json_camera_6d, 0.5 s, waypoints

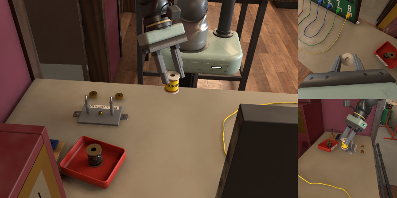R 60 -57 749, 28 94 19, -84 34 -43, 36. Camera 601, 1 -78 -63
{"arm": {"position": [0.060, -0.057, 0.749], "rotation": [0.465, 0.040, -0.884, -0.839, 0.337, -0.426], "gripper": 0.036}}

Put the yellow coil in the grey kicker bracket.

{"arm": {"position": [-0.074, -0.064, 0.744], "rotation": [0.603, -0.025, -0.798, -0.709, 0.442, -0.550], "gripper": 0.000}}
